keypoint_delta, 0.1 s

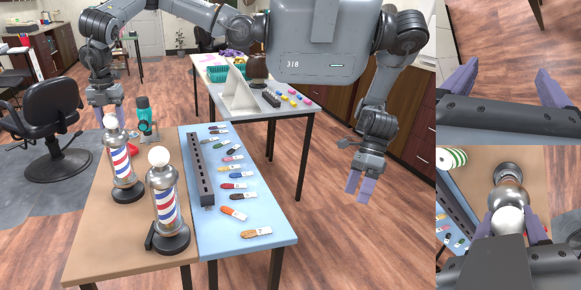R -341 357 769, 0 100 1, -100 0 -7, 49. L 393 524 610, -28 88 -37, 14 42 89, 94. Camera 641, -1 50 87, 100 2 0

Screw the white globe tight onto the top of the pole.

R502509503489500469512500530 L501500501501499500501499500
